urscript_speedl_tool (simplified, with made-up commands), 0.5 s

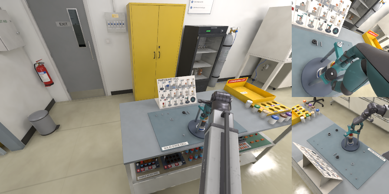R 411 534 574, 0 100 0, 41 0 91, 41, tips 14 18 122, 23 74 123, 6 74 123, -8 31 78, -18 32 71. Base. Camera 757, 0 57 82, 100 0 0

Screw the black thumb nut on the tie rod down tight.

speedl(in_tool([0.020, -0.032, 0.000, 0.00, 0.00, 0.00]), a=5)
rq_move(151)
set_thumb([0.005, 0.005, 0.001])
set_index([0.000, 0.000, 0.000])
set_middle([0.001, 0.003, 0.000])
set_ring([0.000, 0.000, 0.000])
set_little([0.000, 0.000, 0.000])
set_base([0.000, 0.000, 0.000])
